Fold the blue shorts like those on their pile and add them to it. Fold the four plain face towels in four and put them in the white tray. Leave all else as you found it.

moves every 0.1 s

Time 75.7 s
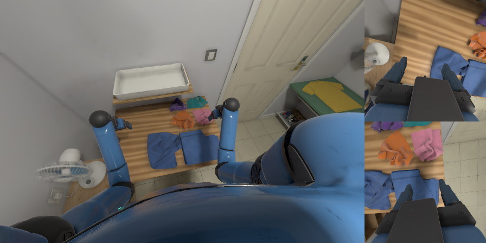C557 R552669372491594533596500527070e549650282 L407659342490594533596500527092e434648260

B522557508
B519551507
B517544506
B515537505
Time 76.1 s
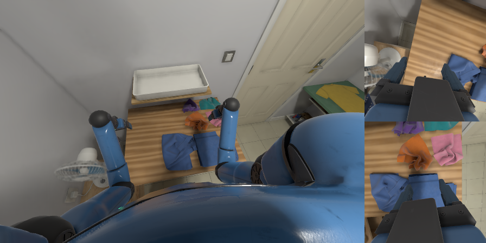C557 R552669372491594533596500526070e550650282 L407659342491594533596500527092e435648260

B511528504
B507519503
B503509501
hold
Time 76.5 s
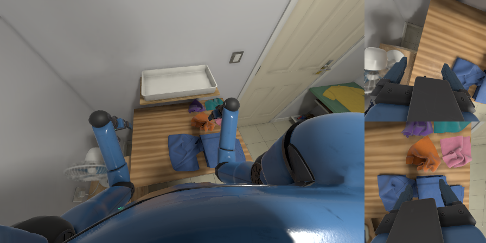C557 R552669372491594533596500526070e550650282 L407659342491594533596500527092e435648260

hold
hold
hold
hold
